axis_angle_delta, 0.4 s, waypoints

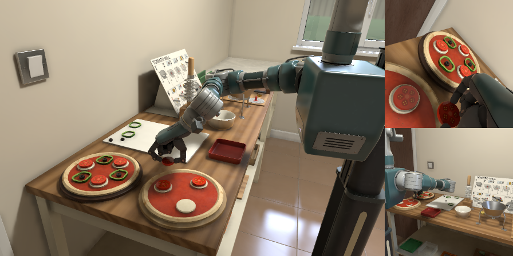R 467 64 63, 1 0 -100, 99 14 1, 21, tips 17 22 107, 17 71 108, 7 45 62, -10 43 56, -22 42 51. Base. Camera 257 728 507, 18 -89 -42, -97 -22 4

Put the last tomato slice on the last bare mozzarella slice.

position: -5.7 8.3 -0.6; rotation: 0.03 0.02 1.00 10.9; gripper: 0.6; thumb: 0.0 0.5 -0.1; index: 0.1 -0.4 -0.1; middle: 0.0 0.0 0.1; ring: 0.0 0.0 0.0; little: 0.1 0.0 0.1
base: 0.0 0.0 0.0
